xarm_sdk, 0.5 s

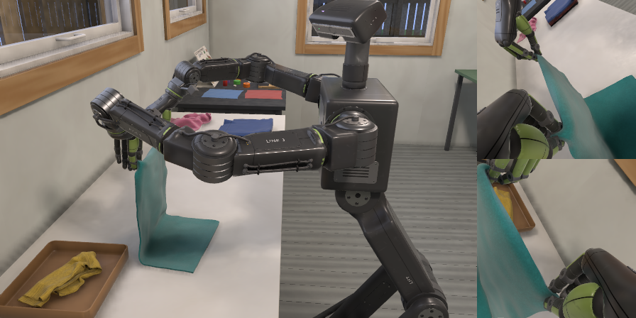R 600 -106 1084, 4 -4 -100, 84 54 1, 0, tips 18 42 125, 22 55 127, 2 46 125, -13 47 122, -28 49 109. L 599 122 1082, 1 1 -100, -7 100 0, 0, tips 13 -48 122, 22 -51 126, 3 -45 125, -13 -47 122, -28 -49 109. Base. Camera 188 1138 1534, 12 -92 -38, -99 -12 0
right.set_servo_cartesian([599.8, -105.8, 1084.0, 179.3, 2.8, 122.8])
right.set_gripper_position(0)
right.move_thumb(17.6, 42.3, 124.5)
right.move_index(21.9, 55.2, 126.9)
right.move_middle(2.5, 46.2, 124.8)
right.move_ring(-12.6, 47.3, 121.8)
right.move_little(-27.6, 48.8, 109.4)
left.set_servo_cartesian([599.3, 121.6, 1082.1, 179.8, 0.8, -176.1])
left.set_gripper_position(0)
left.move_thumb(13.4, -48.0, 122.4)
left.move_index(21.9, -51.4, 125.9)
left.move_middle(2.7, -45.0, 125.0)
left.move_ring(-12.9, -47.2, 122.0)
left.move_little(-27.8, -49.3, 108.7)
base.move(0.0, 0.0, 0.0)

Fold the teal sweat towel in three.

right.set_servo_cartesian([578.3, -105.2, 1083.7, 182.0, 1.3, 124.9])
right.move_thumb(19.6, 77.5, 104.9)
right.move_index(18.8, 30.5, 115.5)
right.move_middle(5.6, 36.8, 119.3)
right.move_ring(-12.6, 47.9, 121.7)
right.move_little(-27.9, 49.6, 109.4)
left.set_servo_cartesian([577.2, 121.5, 1082.3, 179.4, -3.4, -178.0])
left.set_gripper_position(4)
left.move_thumb(19.5, -78.1, 104.3)
left.move_index(18.6, -29.3, 115.3)
left.move_middle(5.5, -37.0, 119.6)
left.move_little(-27.7, -49.8, 109.2)
base.move(-0.1, 0.0, 0.0)
